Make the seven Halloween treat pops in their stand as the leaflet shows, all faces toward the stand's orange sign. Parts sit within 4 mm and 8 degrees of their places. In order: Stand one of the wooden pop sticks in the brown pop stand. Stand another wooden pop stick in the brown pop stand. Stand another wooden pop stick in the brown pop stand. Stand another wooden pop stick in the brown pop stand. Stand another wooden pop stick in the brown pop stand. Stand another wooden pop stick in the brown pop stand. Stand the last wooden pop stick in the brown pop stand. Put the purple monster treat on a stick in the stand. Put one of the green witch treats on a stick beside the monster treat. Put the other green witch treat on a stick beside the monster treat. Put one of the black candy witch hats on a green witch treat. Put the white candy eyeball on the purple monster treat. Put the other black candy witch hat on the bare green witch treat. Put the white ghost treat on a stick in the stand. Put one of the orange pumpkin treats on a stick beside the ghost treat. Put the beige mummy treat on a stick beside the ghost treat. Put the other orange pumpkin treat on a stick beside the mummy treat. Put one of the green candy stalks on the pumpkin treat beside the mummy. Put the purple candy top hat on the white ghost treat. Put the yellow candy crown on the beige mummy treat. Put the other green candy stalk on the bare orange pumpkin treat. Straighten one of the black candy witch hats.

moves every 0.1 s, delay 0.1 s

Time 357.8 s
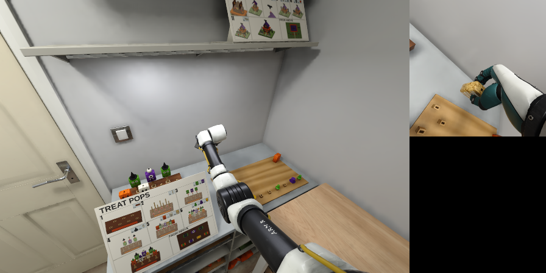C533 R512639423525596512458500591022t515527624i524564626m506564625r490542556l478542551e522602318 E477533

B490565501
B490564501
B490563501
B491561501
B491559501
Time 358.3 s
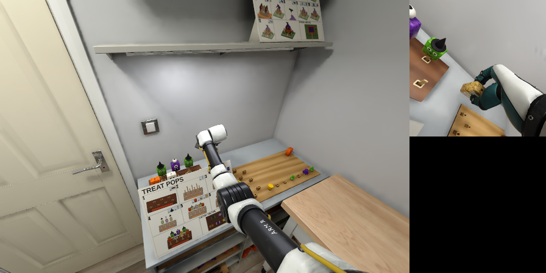C533 R513638423525596512458500591022t515527624i524564626m506564625r490542556l478542551e523602318 E477533

B491555501
B492551501
B493545501
B494540501
B495534501
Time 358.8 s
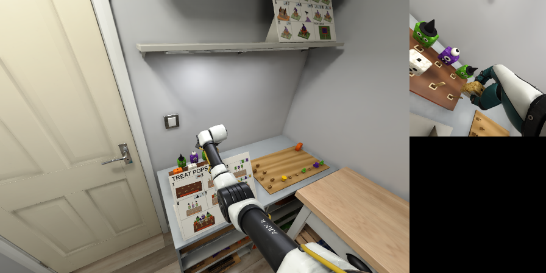C533 R513638423525596512458500591022t515527624i524564626m506564625r490542556l478542551e524602319 E477533

B496526501
B497519500
B498511500
hold
hold
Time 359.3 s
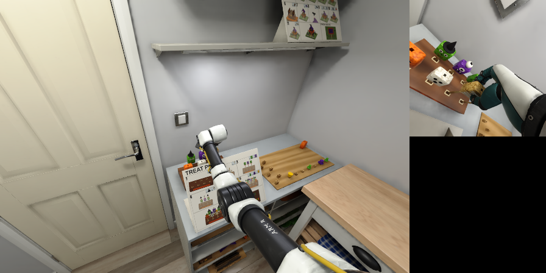C533 R513638423526596512458500591022t515527624i524564626m506564625r490542556l478542551e524602319 E477533

hold
hold
hold
hold
hold
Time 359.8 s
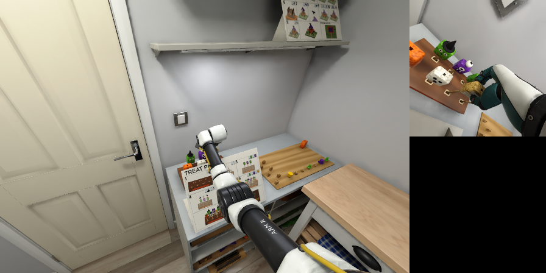C533 R512639423525596512458500591022t515527624i524564626m506564625r490542556l478542551e523602318 E477533

hold
hold
hold
hold
hold
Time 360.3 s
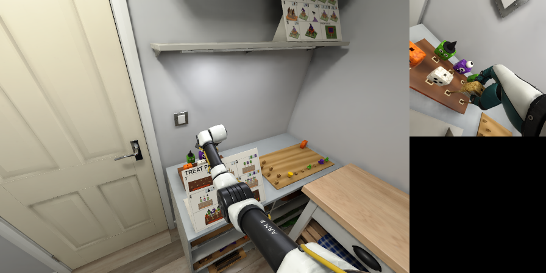C533 R513639423525596512458500591022t515527624i524564626m506564625r490542556l478542551e523602318 E477533

hold
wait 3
R501507499
R502516500500499500500
R502520500
R501516500t502510498i499493498r500501500
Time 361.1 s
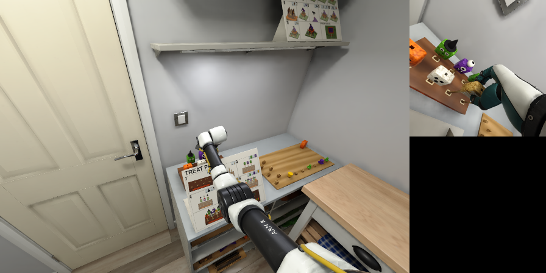C533 R513642423525596512458500591022t515527624i524564626m506564625r490542556l478542551e523602318 E477533

R500508499
R499502498
hold
hold
hold
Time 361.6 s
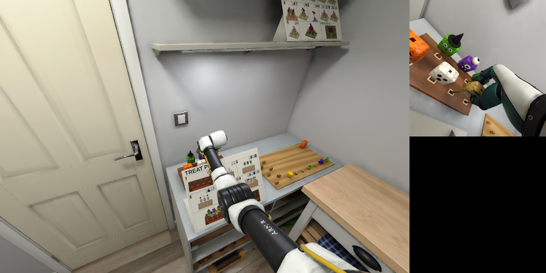C533 R513647423525596512458500591023t516526624i524564625m506564625r490543556l478542551e523603318 E477533

R500499499
R500501499
R500502498
R499503498
R499504498
R499504498
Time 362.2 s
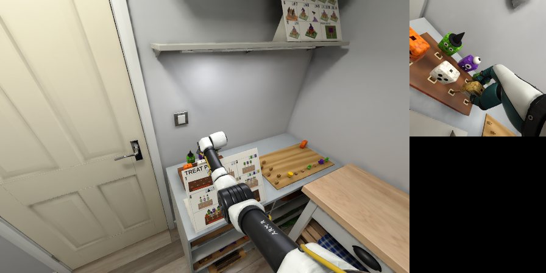C533 R513648424525596512458500591023t516526624i524564625m506564625r490543556l478542551e523603318 E477533

R500503498
R500504498
R500504498
R499504498t500511498m500497499
R499503498
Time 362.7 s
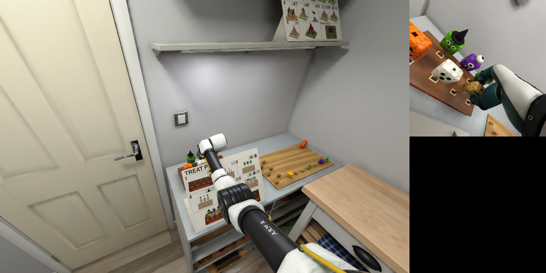C533 R513651424525596512458500591023t516526624i524564625m506564625r490543556l478542551e523603318 E477533

R499503499
R500503499
R500503498
R500503498
R499504498
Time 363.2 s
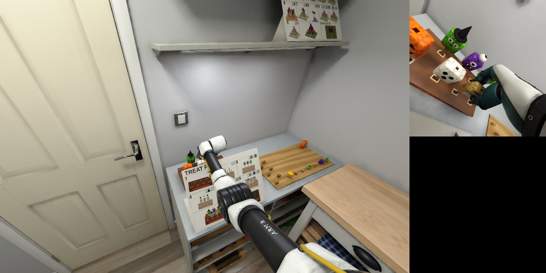C533 R513654424525596512458500591023t515527624i524564625m506565625r490543556l478542551e523603318 E477533

R499502498
hold
hold
R500499498
hold
hold
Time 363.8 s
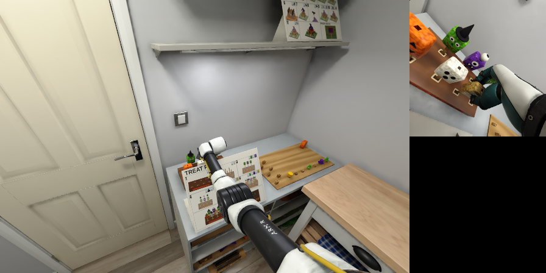C533 R513655424525596512458500591023t515527624i524564625m506565625r490543556l478542551e523603318 E477533

Rt501505499i499497499m500498499
Rt501500500i500500501m500499500
Rt500498500i500502500m500502500
Rt500496500i500504500m500504500
Rt500491500i500512499m500511500r500499502l500499501
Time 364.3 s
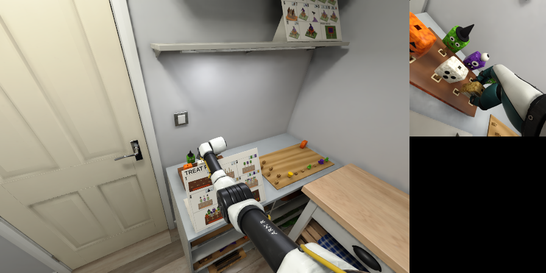C533 R513656424525596512458500591026t515524625i524565626m506566625r490543556l478542551e523603318 E477533

Rt500482500i500521500m500520500r500498504l501497503
Rt500486500i500517500m500516500r500499503l501498505
Ri500509500r500499506
Rl500500502
Rr500499505l500500502
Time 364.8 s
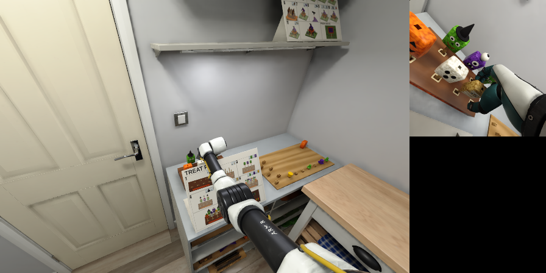C533 R513656423525596512458500591063t515508625i524586626m507586625r490541563l479539556e523603318 E477533

R500491498r500500502
R500479498r500500502l500500502
R500464498
R499451498l500500502
R500442499
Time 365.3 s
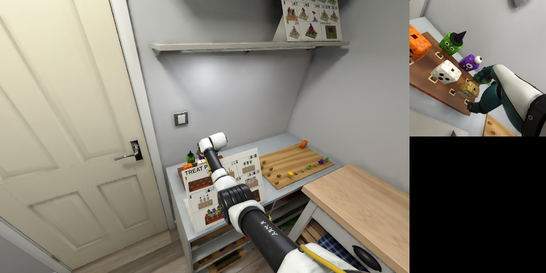C533 R513647423525596512458500591064t515507625i524586626m507586625r490540566l478539558e523603317 E477533

R501435499l501500501
R511436497501504501500
R526444494501509503500
R544460492502515506500
R557477491502519508500
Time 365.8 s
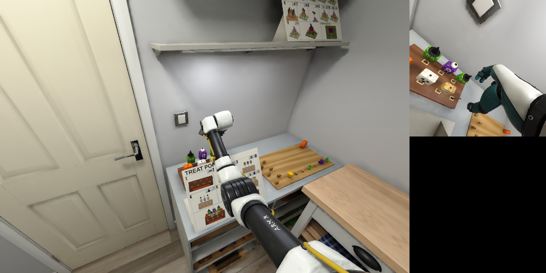C533 R520618423523596512465497594064t515507625i524586626m507586625r490540566l479539559e526599321 E477533

R565491490502522508500
R566496489503523509500
R566498489503523509500
R565498489503522508500
R566498489503522508500
